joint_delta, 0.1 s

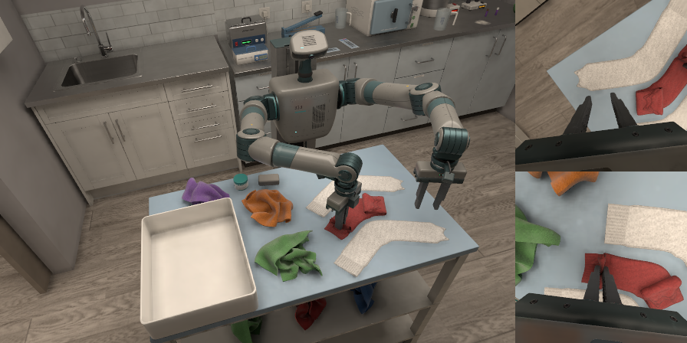R joints 106 18 -97 70 -75 93 19, 713 -103 856, 0 0 -100, -53 85 0, 7. L joints 112 14 -105 46 112 -98 9, 772 167 930, 0 0 -100, -37 -93 0, 46. Torso joints 466. Base. Camera 1373 -485 1761, -74 13 -66, 23 97 -7

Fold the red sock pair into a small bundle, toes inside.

R497500500503500498503499 L500500500499500500499500 B500500500
